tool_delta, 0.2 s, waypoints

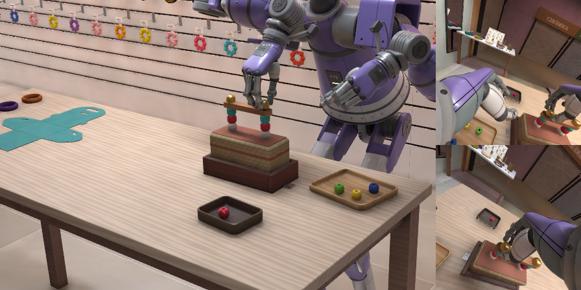R 81 531 1630, 0 100 1, -74 1 -68, 21, tips 16 28 125, 24 64 125, 6 63 126, -10 43 56. L 220 510 1556, -78 57 25, 30 0 95, 22, tips 15 -21 124, 15 -73 125, 6 -43 74, -10 -40 66. Base. Camera 736, -2 36 93, 100 5 0

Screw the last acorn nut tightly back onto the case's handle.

R500500500501500444510t499495500i500504500m500506500r500497507 L500500500t500500500i500501500m500500500r500500500 B500500500
